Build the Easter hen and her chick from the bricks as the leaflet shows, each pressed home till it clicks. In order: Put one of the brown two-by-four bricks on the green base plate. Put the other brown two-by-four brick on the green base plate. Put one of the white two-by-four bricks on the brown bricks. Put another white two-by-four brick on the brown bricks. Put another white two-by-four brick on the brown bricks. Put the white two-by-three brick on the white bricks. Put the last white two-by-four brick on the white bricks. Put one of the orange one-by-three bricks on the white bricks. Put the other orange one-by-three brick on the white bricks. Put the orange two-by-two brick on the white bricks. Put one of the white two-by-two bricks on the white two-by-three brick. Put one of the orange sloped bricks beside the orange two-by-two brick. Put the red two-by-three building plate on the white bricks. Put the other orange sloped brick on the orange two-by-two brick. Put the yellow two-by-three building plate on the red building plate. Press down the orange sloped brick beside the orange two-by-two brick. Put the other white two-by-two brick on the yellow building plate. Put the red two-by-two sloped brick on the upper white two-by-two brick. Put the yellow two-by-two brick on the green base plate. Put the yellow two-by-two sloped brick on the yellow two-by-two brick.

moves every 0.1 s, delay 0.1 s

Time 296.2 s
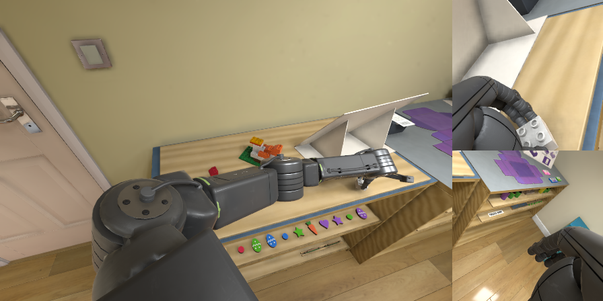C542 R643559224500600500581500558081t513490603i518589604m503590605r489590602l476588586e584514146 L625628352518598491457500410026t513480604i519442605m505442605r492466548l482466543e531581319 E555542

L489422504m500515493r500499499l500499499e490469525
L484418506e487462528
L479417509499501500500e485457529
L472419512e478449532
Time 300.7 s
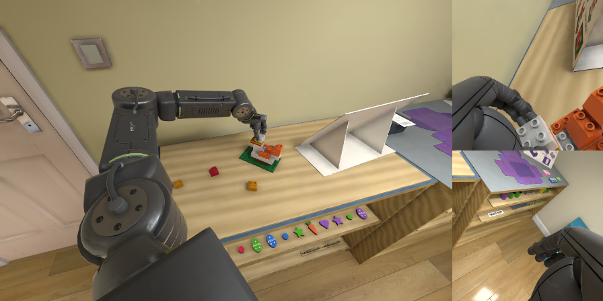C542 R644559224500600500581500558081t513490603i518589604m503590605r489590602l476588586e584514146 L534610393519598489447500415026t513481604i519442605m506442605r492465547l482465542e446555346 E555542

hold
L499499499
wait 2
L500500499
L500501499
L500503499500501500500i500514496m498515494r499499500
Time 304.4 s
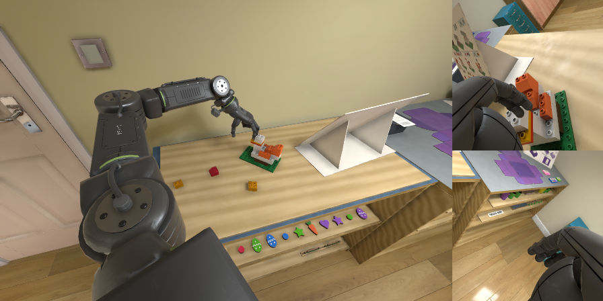C542 R644559224500600500581500558081t513490603i518589604m503590605r489590602l476588586e584514146 L514606385504600502404504526064t513499604i520423605m506423605r491466556l482467550e437556342 E555542

L452526470508547496500
L451527471508546496500
Re501500501 L451528472508545496500e483504489
L455528475507541496500
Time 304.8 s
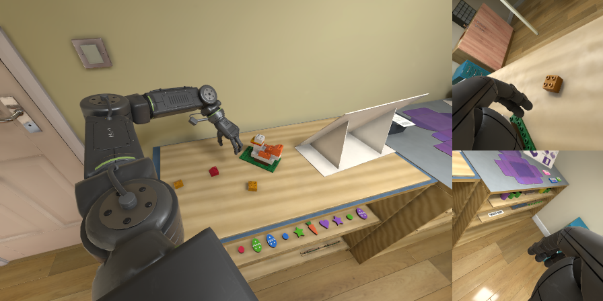C542 R644559224500600500581500558081t513490603i518589604m503590605r489590602l476588586e584514146 L499615376511599507428503570064t513499604i520423605m506423605r491466556l482467550e431556338 E555542

L462527479506536496500
L471524485505527497500
L480519490504519498500
L489512495
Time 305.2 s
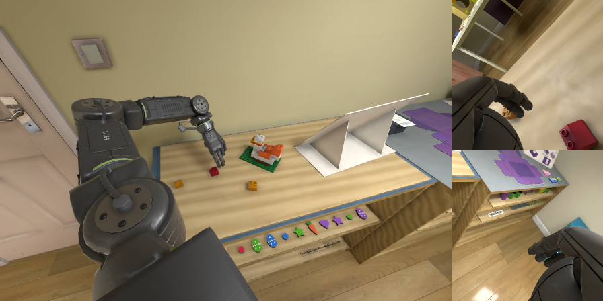C542 R644559224500600500581500558081t513490603i518589604m503590605r489590602l476588586e585514146 L490622371518598509455500590064t513499604i520423605m506423605r491466556l482467550e428558336 E555542

hold
hold
hold
L499500499
hold
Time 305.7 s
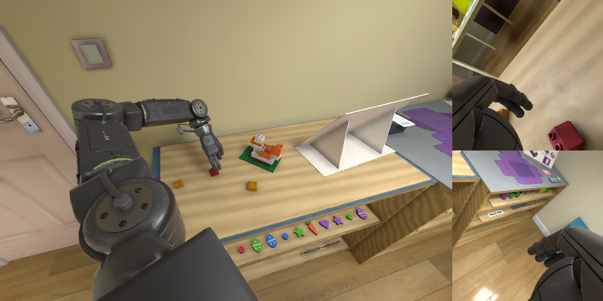C542 R644559224500600500581500558081t513490603i518589604m503590605r489590602l476588586e585514146 L488624371519598509459500591064t513499604i520423605m506423605r491466556l482467550e428558336 E555542

L499500499t500496500i500502500m500503500
L500504499t500494500i500505500m500505500
L500510499t499494500m500505500
L500517499t499494500i500505500m500505500
L500522499t500495500i500505500m500505500
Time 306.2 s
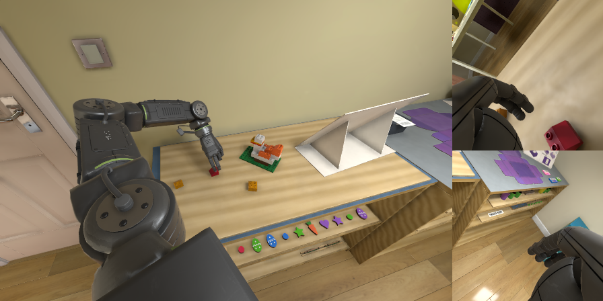C542 R644559224500600500581500558081t513490603i518589604m503590605r489590602l476588586e585514146 L488627371519598509459500591052t512492604i520428605m506429605r491466556l482467550e429558337 E555542

L500522499t500495500i500505500m500505500
L500521499t500495500i500505500m500505500
L500516499t500496500i500505500m500505500
L500512499t500496500i500505500m500505500
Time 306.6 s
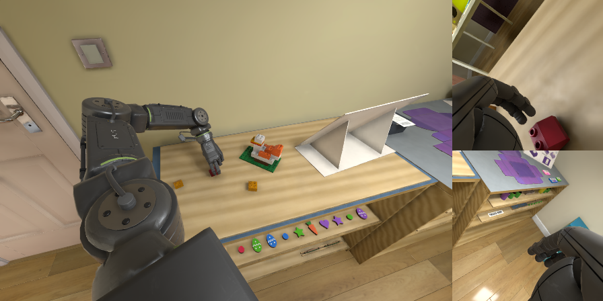C542 R644559224500600500581500558081t513490603i518589604m503590605r489590602l476588586e585514146 L489634371519598509459500591039t513487604i520434605m506435605r491466556l482467550e432558338 E555542

Lt500496500i500505500m500505500
Li500505500m500505500
Lt500496500i500505500m500505500
L499500499t500496500i500505500m500505500
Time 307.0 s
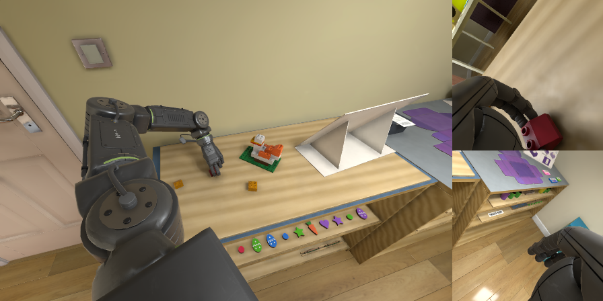C542 R644559224500600500581500558081t513490603i518589604m503590605r489590602l476588586e585514146 L489635371519598509459500591031t513483604i520440605m506440605r491466556l482467550e432558339 E555542

Lt500501500m500501500
Lt501490498i499505499m500505498r500500499
Lt502478494i498510497m499510496r500500497l501500498
Lt503469489i498513495m499513494
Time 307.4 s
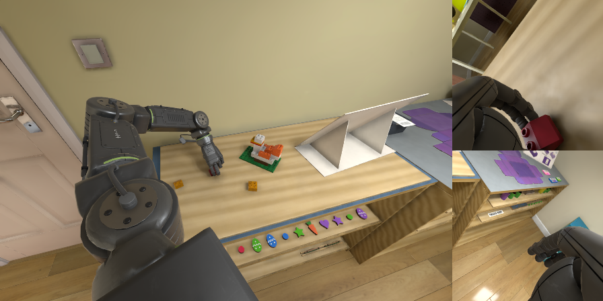C542 R644559224500600500581500558081t513490603i518589604m503590605r489590602l476588586e585514146 L489636371519598509459500591027t512482604i520443605m505443605r491466555l482467549e432558339 E555542

Lt503471490m499513495
Lt503471490i499515496m500514495r500500498l500500498
L500497499i499515496r500500498
L500490499r500500498l500500498
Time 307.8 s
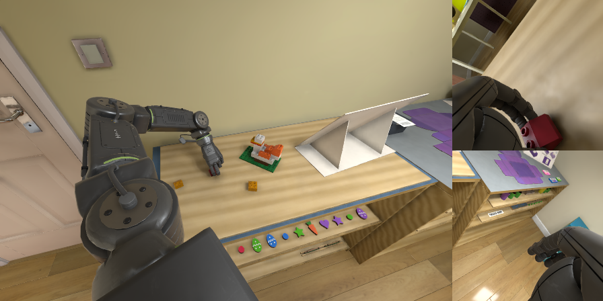C542 R644559224500600500581500558081t513490603i518589604m503590605r489590602l476588586e585514146 L489636371519598509459500591026t512481604i520443605m506443605r491466552l482467546e432558339 E555542

L501479500500498500500
L506464503500491500500r500500498l501499498
L513452505500482500500
L522448510500470500500
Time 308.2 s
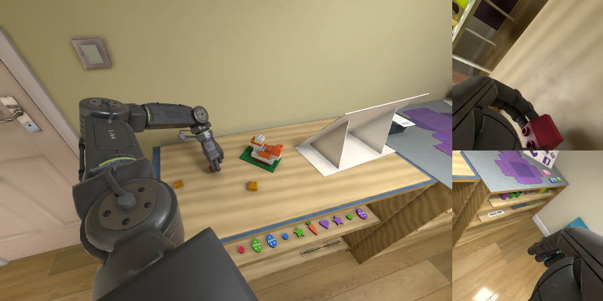C542 R644559224500600500581500558081t513490603i518589604m503590605r489590602l476588586e585514146 L490627371518598510452499588026t512481604i521443605m506443605r492467550l482466544e429558336 E555542

L530450513500461500500r500499498l500500499
L535457516500454500500
L538463517500450499500e495501494
L539469518500448499500
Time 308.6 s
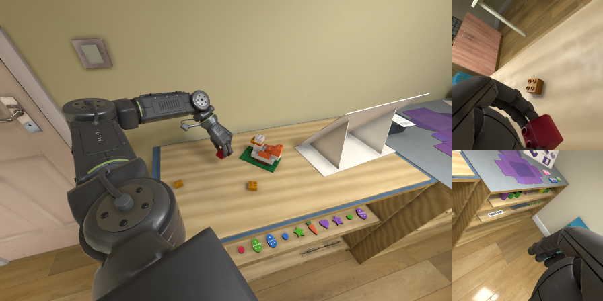C542 R644559224500600500581500558081t513490603i518589604m503590605r489590602l476588586e585514146 L500612377510598517418498558026t512481604i521443605m506443605r492466548l482466543e426557334 E555542

L540474518501448498500
L540478518501448499500t504470489r500499499l500499499
L541481518501448499500
L541484518501447498500
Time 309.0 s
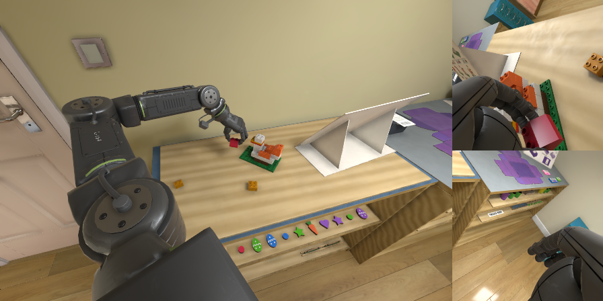C542 R644559224500600500581500558081t513490603i518589604m503590605r489590602l476588586e585514146 L510606382500598520401498511026t512481604i521443605m506443605r492465547l482465543e427556335 E555542

L542487519502447498500
L541490519502447498500
L541493520502448499500e550497527
L537496519502451499500e553496524
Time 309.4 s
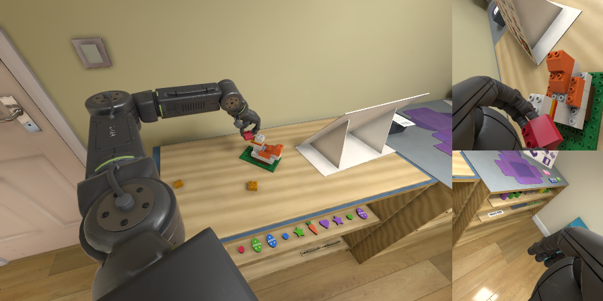C542 R644559224500600500581500558081t513490603i518589604m503590605r489590602l476588586e584514146 L524602389488598516414498449026t512481604i521443605m506443605r492465547l482465543e439556343 E555542

Re500496500 L533500517502457500500e553496521
L524505512502467500500e544499516
L517508508502477500500e533501511
Lt505471489m498515494r500499500e520502506
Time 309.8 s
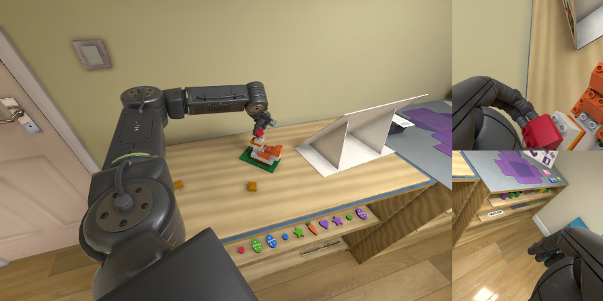C542 R644560224500600500581500558081t513490603i518589604m503590605r489590602l476588586e584514146 L533603394483598511441499419026t512481604i521443605m506443605r492465547l482465543e453556349 E555542

L503504501501494500500
hold
hold
hold
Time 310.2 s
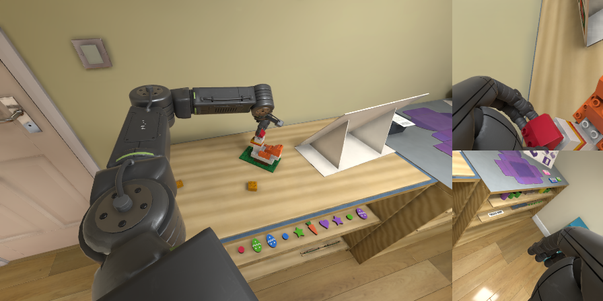C542 R644559224500600500581500558081t513490603i518589604m503590605r489590602l476588586e584514146 L534604394482598511445500416026t514481604i520443605m505443605r492464547l482465543e455555349 E555542

hold
L499502500499501499500
L499504500498502497500
L498505500498502497500
L498506499498502498500t502471489m500514494
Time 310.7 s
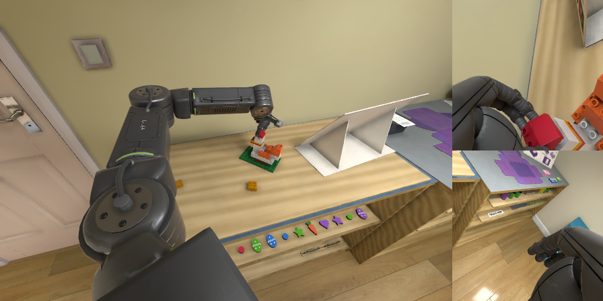C542 R644559224500600500581500558081t513490603i518589604m503590605r489590602l476588586e584514146 L534605394484598510444499417026t514481604i520443605m505443605r492464547l482465543e455556349 E555542

hold
hold
hold
L500501500
L500501500500501500500
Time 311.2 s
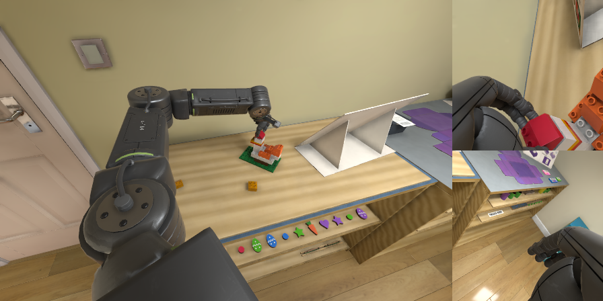C542 R644559224500600500581500558081t513490603i518589604m503590605r489590602l476588586e584514146 L534606394485598509443499418026t514481604i520443605m506443605r492464547l482465543e454556349 E555542

L500503500
L500505500
L500507499t501471490m499513495
L500509499
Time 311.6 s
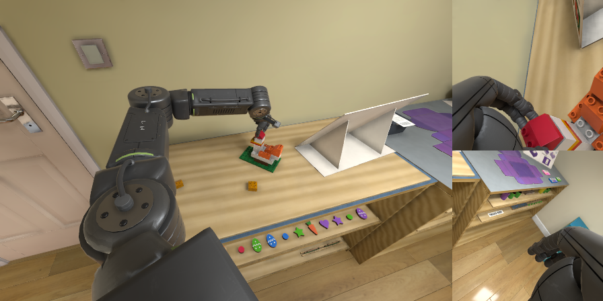C542 R644559224500600500581500558081t513490603i518589604m503590605r489590602l476588586e584514147 L534606395485598509443499418026t514481604i520443605m506443605r492464547l482465543e455556349 E555542

L499510499
L499510500
L499510500
hold
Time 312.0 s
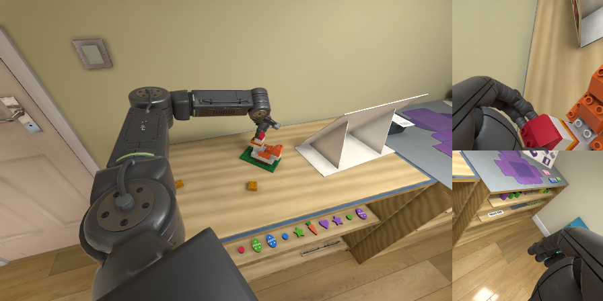C542 R644559224500600500581500558081t513490603i518589604m503590605r489590602l476588586e585514147 L534607395486598510443500418026t513481604i520443605m505443605r492464547l482465543e455557350 E555542

hold
L499506500t502477493i498511496m500510496
L499503499500500500500t501492499i499504499m500504499
L499502499t500501500i500499500m500499500
L499501499t500501500
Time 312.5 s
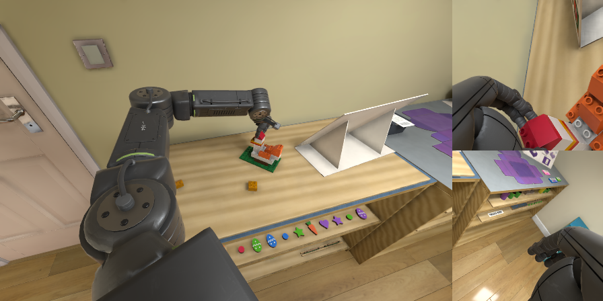C542 R644559224500600500581500558081t513490603i518589604m503590605r489590602l476588586e584514147 L534607395486598510443500418027t513482604i519442605m505443605r492464547l482465543e455557350 E555542

L499499499t500501499i501498500m500498500
L499496499t500501500i501497500m500498500
L499491499t500504500i500494500m500494500r500501501l500501501
L499486498500501500500t500509500i500490500m500489500r500501504
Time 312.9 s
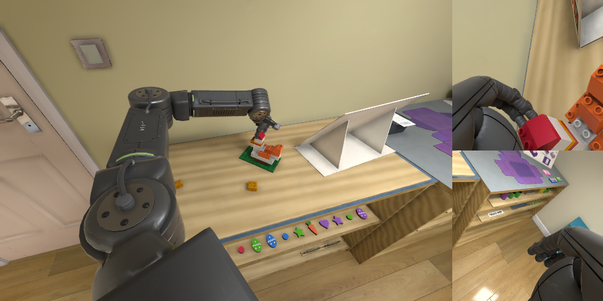C542 R644559224500600500581500558081t513490603i518589604m503590605r489590602l476588586e584514146 L534607394486598510443500418033t512485604i520439605m505440605r492464547l482465543e454556349 E555542

L498483492499505499500t500512500i500486500m500485500r500501503l500501503
L496482484497511497500t500511500i500488500m500487500r500501506
L493486472495520494500r500501504l501501505
L490492462493527493500r500501504
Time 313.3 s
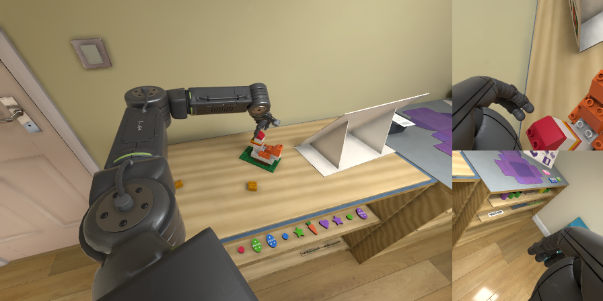C542 R644559224500600500581500558081t513490603i518589604m503590605r489590602l476588586e584514146 L533603391488599509437499422060t512497604i520424605m505424605r492466553l482466546e450555347 E555542

L488501453490534492500l500500502
L487509448488538492500l500500502
L487517446487540492500
L487523446486540493500
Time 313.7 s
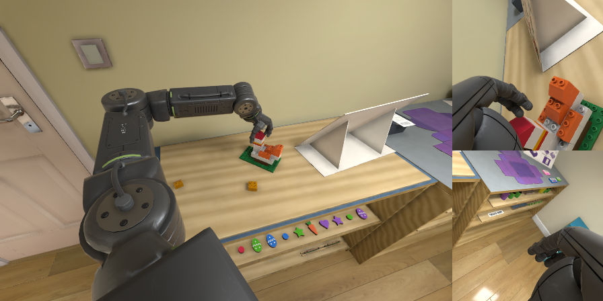C542 R644559224500600500581500558081t513490603i518589604m503590605r489590602l476588586e584514146 L531603377497600501414499449064t512499604i520423605m505423605r492467555l482467549e438556343 E555542

L488529447485538494500
L489535450486536496500
L491538457488531497500
L493539466490525499500
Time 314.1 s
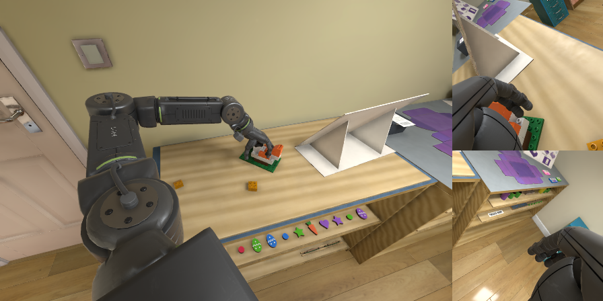C542 R644559224500600500581500558081t513490603i518589604m503590605r489590602l476588586e584514146 L527613360501599487401499489064t512499604i520423605m505423605r492467555l482467550e435557341 E555542

L495535478493516500500
L497527487496509500500
L498517493498504500500
hold
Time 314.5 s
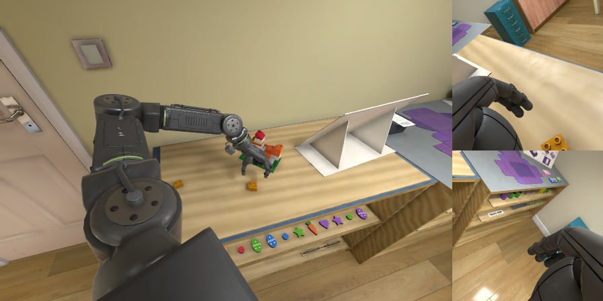C542 R644559224500600500581500558081t513490603i518589604m503590605r489590602l476588586e584514146 L526623353498598480400500507064t512499604i520423605m505423605r492467555l482467550e437558342 E555542

hold
hold
hold
L499504500t500495500i500503500m500503500
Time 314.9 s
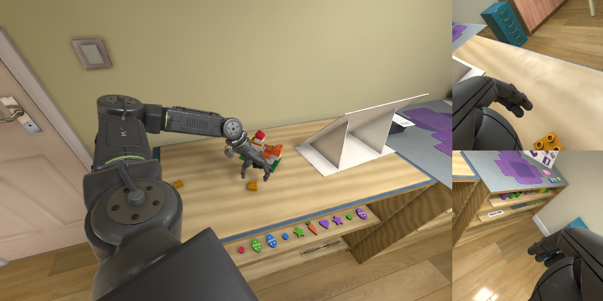C542 R644559224500600500581500558081t513490603i518589604m503590605r489590602l476588586e584514146 L526624352498598479400500508064t512499604i520423605m505423605r492467555l482467550e437558342 E555542

L499510500t500493500i500505500m500505500
L498517499i500505500m500505500
L498522499t500494500i500505500m500505500
L498522500t500495500i500505500m500505500
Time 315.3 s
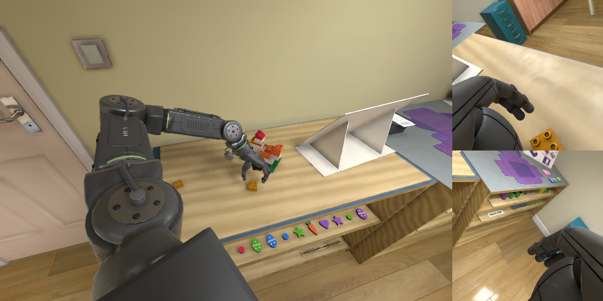C542 R644559224500600500581500558081t513490603i518589604m503590605r489590602l476588586e584514146 L526629352498598479400500508051t512492604i520429605m505428605r492467555l482467550e439559343 E555542

L499521500t500495500i500505500m500505500
L500516499t500496500i500505500m500505500
L500512499t500496500i500505500m500505500
Lt500496500i500505500m500504500
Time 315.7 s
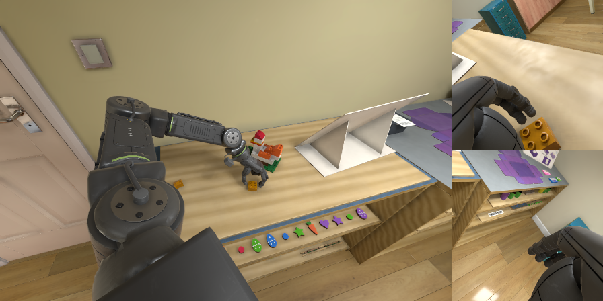C542 R644559224500600500581500558081t513490603i518589604m503590605r489590602l476588586e584514146 L526635353498598479400500508039t512487604i520435605m505435605r492467555l482467550e440560343 E555542

L499503499t500496500i500505500m500504500
Lt500496500i500505500m500504500
Lt500497500i500505500m500504500
Lt500497500i500505500m500504500
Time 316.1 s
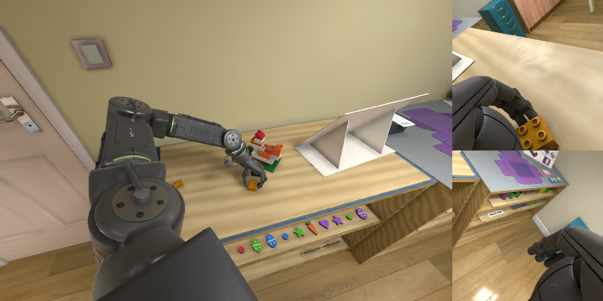C542 R644559224500600500581500558081t513490603i518589604m503590605r489590602l476588586e584514146 L525636353498598479400500508030t512483604i520441605m505440605r492467555l482467550e441561344 E555542

Lt500501500i499500500m500504500
Li500499500m500502500
Lt501489498i499506499m500503499r500500499l500500499
Lt502476494i499512497m500508497r500500498l500500498
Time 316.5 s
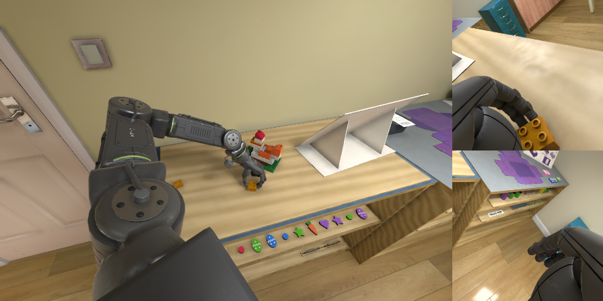C542 R644559224500600500581500558081t513490603i518589604m503590605r489590602l476588586e584514146 L525636352498598479400500508029t513483604i520442606m505442605r492467555l482467550e441561344 E555542

Lt503469490i498516495m500512495r500500497
L499498500t503471490m499513495l501500498
L499493500t503471490i498517495m499514495r500500498l501500498
L498487502500499500500r500500498
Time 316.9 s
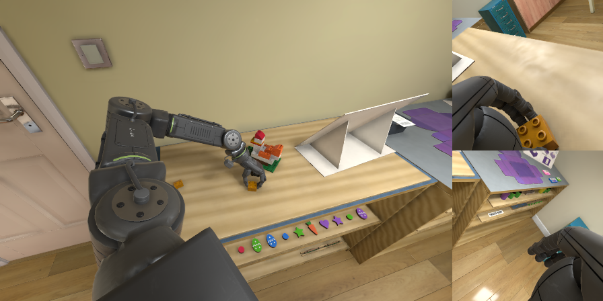C542 R644559224500600500581500558081t513490603i518589604m503590605r489590602l476588586e584514146 L525635353498598479400500508026t512481604i520443605m505442605r492467552l483467547e440560343 E555542

L493481511500494499500r500500498l500500498
L486477523501488498500
L477477540501480496500r500500498l500500498
L471480553501473495500
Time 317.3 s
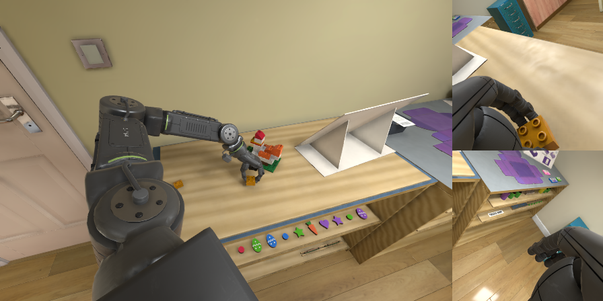C542 R644559224500600500581500558081t513490603i518589604m503590605r489590602l476588586e584514146 L522629359502598480400501497026t512481604i520443606m505442605r492467550l482467545e436558341 E555542

L470486563501467494500
L473492568502463494500t504470489r499499499l500499499
L482497570502461495500
L492501570502459496500
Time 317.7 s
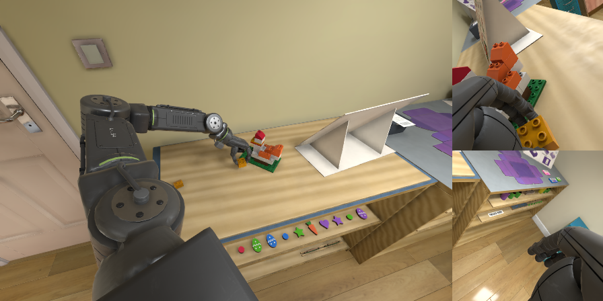C542 R644559224500600500581500558081t513490603i518589604m503590605r489590602l476588586e584514146 L515626377513598483406507466026t512481604i520443606m505442605r492466549l482466544e431557338 E555542

L508504567500459499500
L522506562499461501500r500499499l500499499
L534508552497466503500
L539509541496472504500
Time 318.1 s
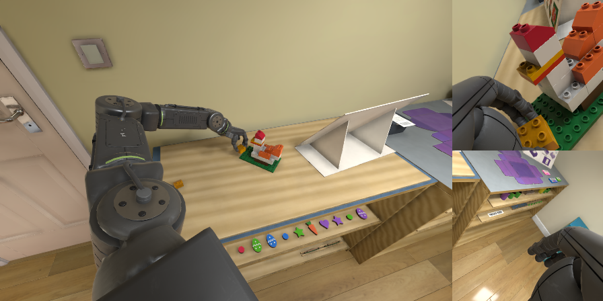C542 R644559224500600500581500558081t513490603i518589604m503590605r489590602l476588586e584514146 L519628400520597489432506426026t512481604i520443606m505442605r491465548l482465543e440560343 E555542

L535510527496480504500e548510519
L526510516497487504500e538507513
L516507507
hold
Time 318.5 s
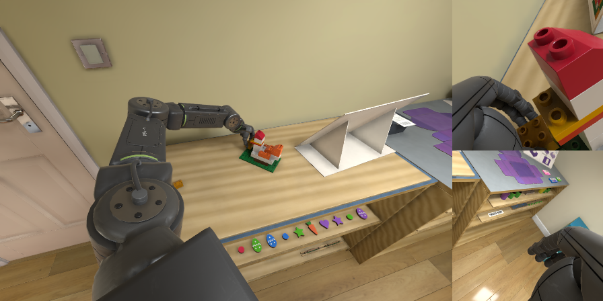C542 R644559224500600500581500558081t513490603i518589604m503590605r489590602l476588586e584514146 L528631407518598488447500415026t512481604i520443606m505442605r492465547l482465543e452563348 E555542

hold
hold
hold
L500502499501499500500
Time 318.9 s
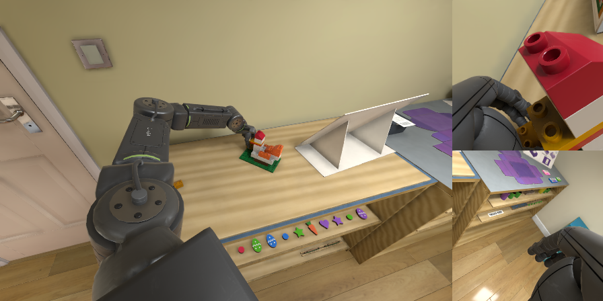C542 R644559224500600500581500558081t513490603i518589604m503590605r489590602l476588586e584514146 L529632407517598489447500415026t512481604i520443606m505442605r492465547l482465543e453563348 E555542

L499504498
L499506498501499499500
L499505499
hold
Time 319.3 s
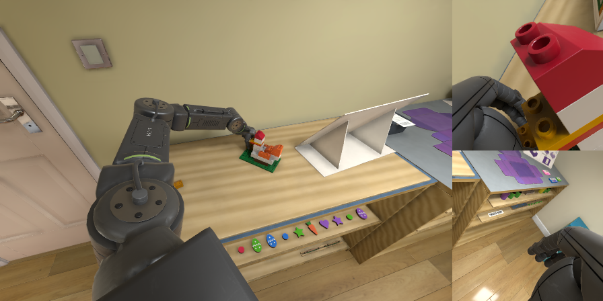C542 R644559224500600500581500558081t513490603i518589604m503590605r489590602l476588586e584514146 L528633407518598490448501414026t512481604i520443606m505442605r492465547l482465543e453564348 E555542

L500501499
hold
hold
hold
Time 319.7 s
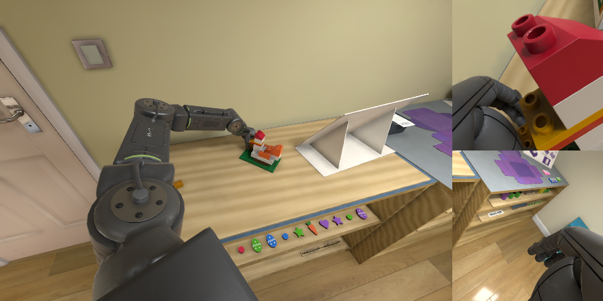C542 R644560224500600500581500558081t513490603i518589604m503590605r489590602l476588586e584514146 L529634407518598490448501414026t513481604i520443606m505442605r492465547l482465543e453564348 E555542

L500502499
L500504499
L500506499
L499508500
L499509500
